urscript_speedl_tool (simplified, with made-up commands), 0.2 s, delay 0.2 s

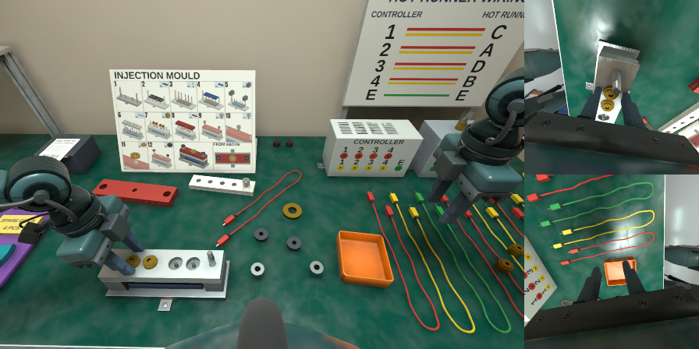R 323 345 287, 0 100 -1, -2 -1 -100, 38. L -248 438 237, 24 97 0, 2 -1 100, 36. Base. Head 0 43. Camera 528, 0 68 73, 100 0 0

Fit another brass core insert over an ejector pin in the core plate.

right: speedl(in_tool([0.051, 0.004, 0.026, 0.00, 0.00, 0.00]), a=5)
right: rq_move(153)
left: speedl(in_tool([-0.015, 0.000, -0.056, 0.00, 0.00, 0.00]), a=5)
left: rq_move(167)
set_base([0.000, 0.000, 0.00])
set_head([0.00, 0.00])
